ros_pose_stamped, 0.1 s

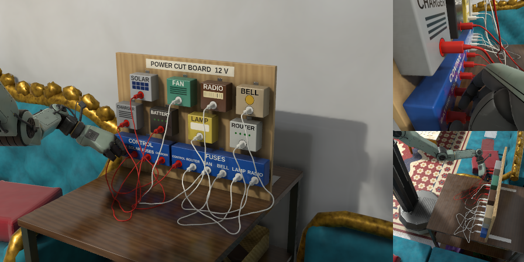R 776 158 82, 65 -7 -76, -9 -100 2, 10, tips 22 36 129, 23 77 130, 8 52 85, -13 48 76. Base. Camera -471 -949 694, 81 50 -31, 52 -85 -1
pose: {position: {x: 0.7759, y: 0.1579, z: 0.0818}, orientation: {x: 0.937, y: -0.038, z: 0.347, w: 0.025}}
gripper: {position: 0.0104}
thumb: {thumb_x: 0.0222, thumb_y: 0.0355, thumb_z: 0.1290}
index: {index_x: 0.0234, index_y: 0.0775, index_z: 0.1299}
middle: {middle_x: 0.0081, middle_y: 0.0524, middle_z: 0.0847}
ring: {ring_x: -0.0134, ring_y: 0.0484, ring_z: 0.0756}
base: {forward: 0.0000, left: 0.0000, turn_left: 0.000}

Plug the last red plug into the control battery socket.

pose: {position: {x: 0.7508, y: 0.1570, z: 0.0996}, orientation: {x: 0.937, y: -0.037, z: 0.346, w: 0.025}}
gripper: {position: 0.0188}
thumb: {thumb_x: 0.0222, thumb_y: 0.0305, thumb_z: 0.1290}
index: {index_x: 0.0224, index_y: 0.0815, index_z: 0.1309}
middle: {middle_x: 0.0081, middle_y: 0.0524, middle_z: 0.0897}
ring: {ring_x: -0.0134, ring_y: 0.0484, ring_z: 0.0799}
